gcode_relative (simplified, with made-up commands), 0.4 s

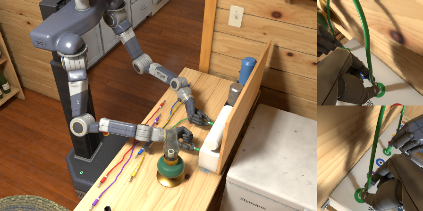R 651 -257 63, 94 -18 -29, 14 98 -17, 0, tips 15 35 125, 16 56 126, 7 44 75, -10 40 66, -22 39 59. L 677 -80 62, 96 -4 -26, 13 93 35, 0, tips 15 -37 125, 16 -58 126, 7 -43 74, -10 -40 66, -21 -39 60. Base. Camera 841 -1230 1235, -25 69 -68, 94 33 -1

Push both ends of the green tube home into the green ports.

T1 G91 G1 X3.5 Y-0.1 Z0.0
T1 M100 (thumb) 2.0 21.5 -9.1
T1 M100 (index) 4.0 -20.5 -10.2
T1 M100 (middle) 0.0 -0.1 -2.5
T1 M100 (ring) 0.0 0.4 -1.8
T1 M100 (little) 0.9 0.0 -1.9
T2 G91 G1 X2.8 Y-0.8 Z0.0
T2 M100 (thumb) 2.1 -22.1 -9.5
T2 M100 (index) 3.2 21.7 -9.4
T2 M100 (middle) 0.0 -0.1 -2.5
T2 M100 (ring) 0.0 0.0 -2.6
T2 M100 (little) -0.3 0.0 -2.1
